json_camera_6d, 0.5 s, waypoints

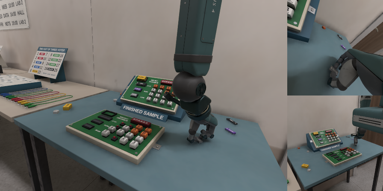R 185 154 473, -9 92 37, 91 -7 41, 6, tips 17 28 107, 19 56 108, 7 43 73. Base. Camera 272, 5 -96 -29
{"arm": {"position": [0.185, 0.154, 0.473], "rotation": [-0.403, -0.377, 0.834, 0.911, -0.073, 0.407], "gripper": 0.006, "thumb": [0.017, 0.028, 0.107], "index": [0.019, 0.056, 0.108], "middle": [0.007, 0.043, 0.073]}, "base": [0.000, 0.000, 0.000]}

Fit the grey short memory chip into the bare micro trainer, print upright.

{"arm": {"position": [0.182, 0.154, 0.473], "rotation": [-0.235, -0.498, 0.835, 0.966, -0.026, 0.256], "gripper": 0.017, "thumb": [0.017, 0.025, 0.106], "index": [0.017, 0.068, 0.108], "middle": [0.007, 0.043, 0.074]}, "base": [0.000, 0.000, 0.001]}
